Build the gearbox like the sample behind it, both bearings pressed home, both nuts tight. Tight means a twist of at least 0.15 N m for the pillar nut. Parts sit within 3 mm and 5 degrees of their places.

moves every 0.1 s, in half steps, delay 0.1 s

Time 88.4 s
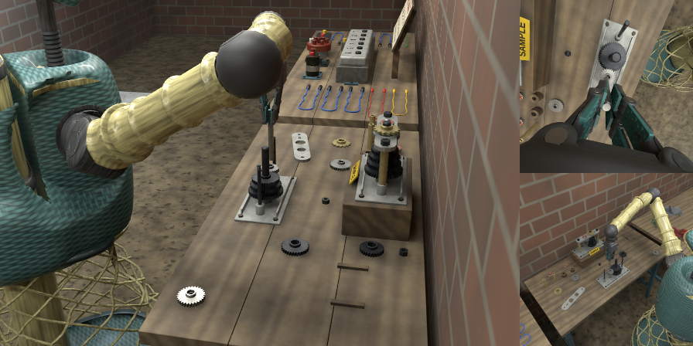C526 R504631615501600500403500524010e493562495

hold
hold
R499500502
R497502500
R494504501
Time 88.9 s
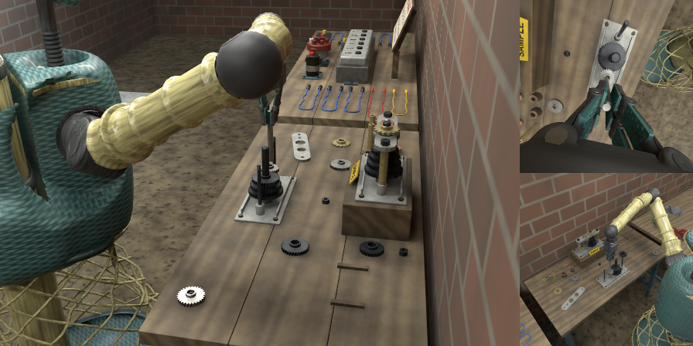C526 R504632615500600500403500524010e493563495

R494504501
R497506500
R499508502
R499508502
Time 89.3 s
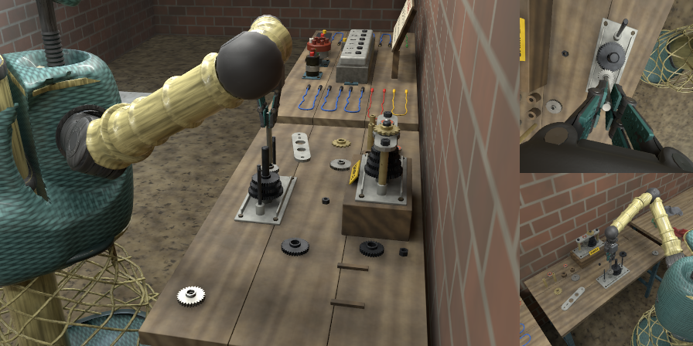C526 R503633615500600500403500524010e494563495

R499508502
R500508500
R500510500
R499510502
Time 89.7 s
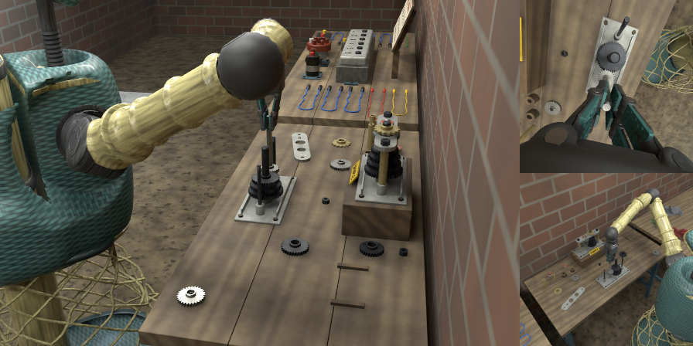C526 R503635615500600500403500524010e494563495

R499508502
R497508500
R497510500
R500510500
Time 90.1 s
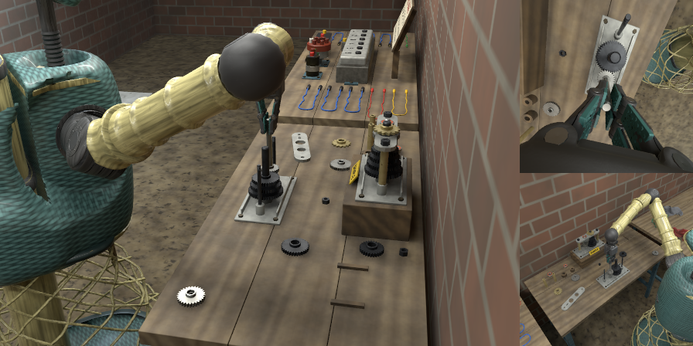C526 R503638615501600500403500524010e495564495

R500510500
R499508502
R499508502
R499510502
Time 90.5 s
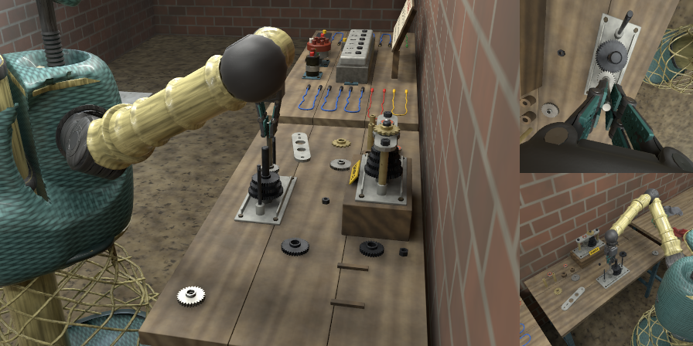C526 R503640615500600500403500524010e495564496

R498510499
R498508499
R500508500499500502500
R499510502
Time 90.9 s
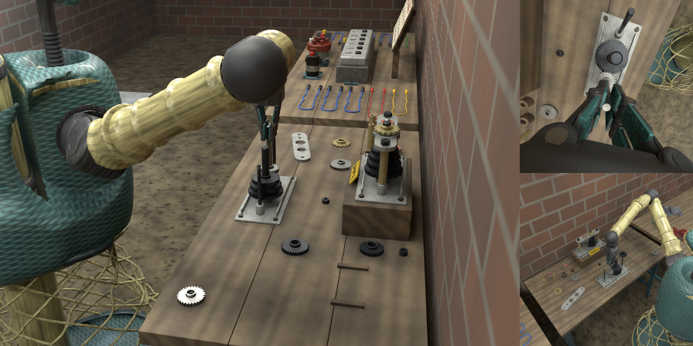C526 R503643615500600500403500524010e496565496

R499510502e506508502
R499508502
R500510500
R500510500
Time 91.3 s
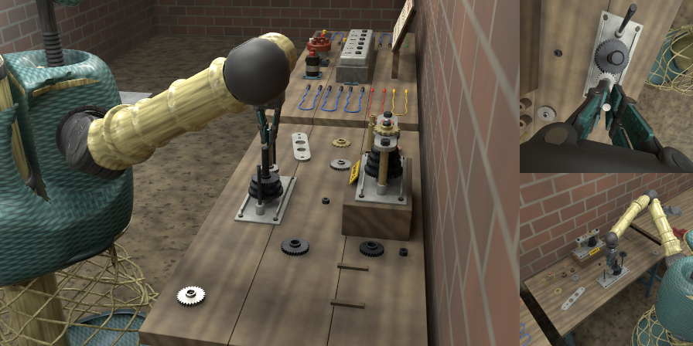C526 R503645615500600500403500524010e497566496

R497508500
R497508500
R499510502
R499510502
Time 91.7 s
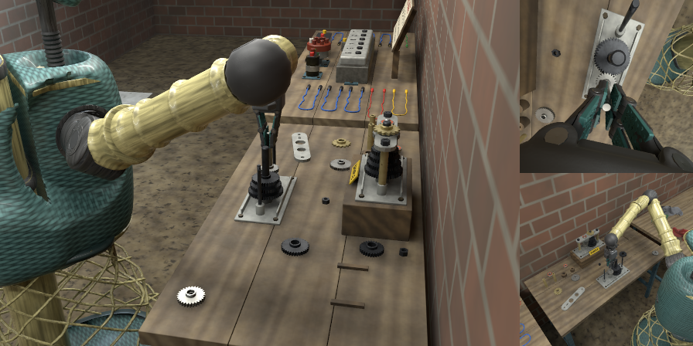C526 R503648615500600500403500524010e497567497

R500508500
R498508499
R500510500
R500510500
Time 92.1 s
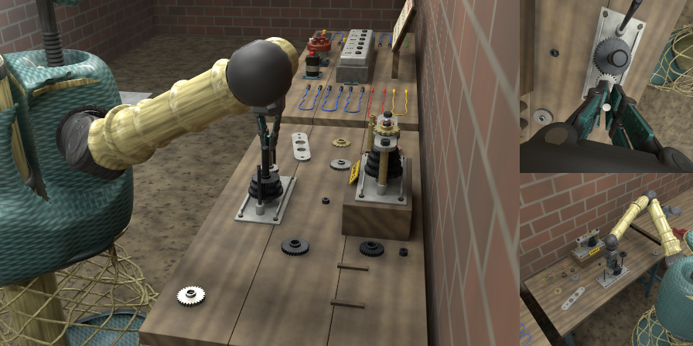C526 R503650615500600500403500524010e498567497

R500508500
R500508500
R502508501
R502508501
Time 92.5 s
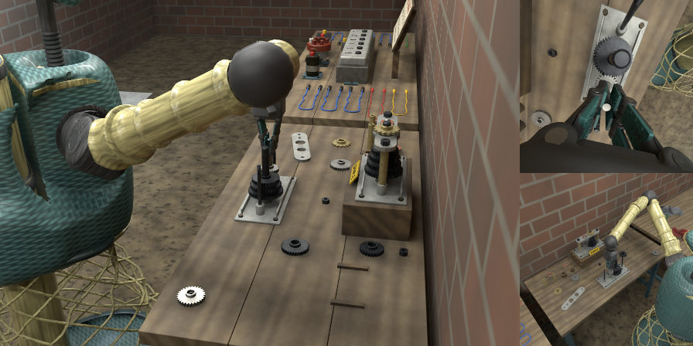C526 R503652615500600500403500524010e498568497

R500508500
R499508502
R499506502
R500506500e506508499
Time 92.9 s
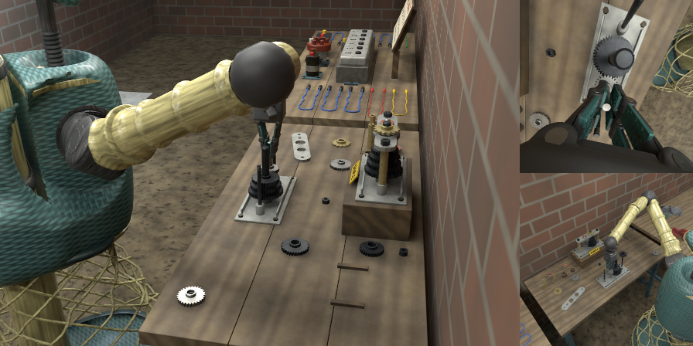C526 R504655615500600500403500524010e499568498

R500506500
R500506500
hold
R500498500
hold
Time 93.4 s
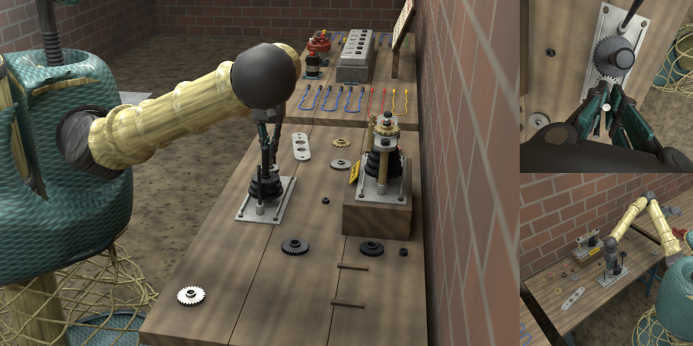C526 R504655615500600500403500524009e500569498

hold
hold
hold
hold
R499500502500500500514
